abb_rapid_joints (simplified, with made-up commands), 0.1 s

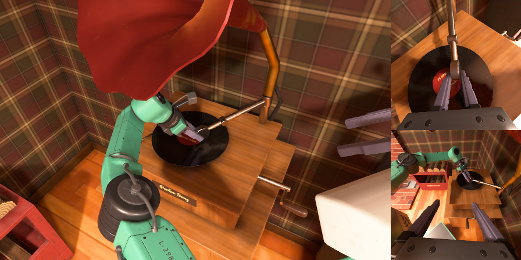R joints 57 134 -17 136 -14 56 -23, 301 -114 1170, 52 59 -62, 68 -72 -12, 80. L joints 97 26 -117 42 -32 64 -82, 626 77 916, 18 -57 -80, -98 -17 -11, 21. Torso joints 674. Camera 41 238 1531, 69 -18 -70, -28 -96 -2
T_ROB_R: MoveAbsJ [56.8,134.4,-17.0,135.9,-14.3,55.8,-23.0], v10, fine, tool0;
T_ROB_R: g_MoveTo 80.0;
T_ROB_L: MoveAbsJ [97.2,26.3,-117.3,42.0,-32.4,63.7,-82.0], v10, fine, tool0;
T_ROB_L: g_MoveTo 21.1;
Set_torso [673.8];

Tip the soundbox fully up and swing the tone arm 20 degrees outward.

T_ROB_L: MoveAbsJ [97.3,26.4,-117.3,42.4,-32.5,63.3,-82.0], v20, fine, tool0;
T_ROB_L: g_MoveTo 18.4;
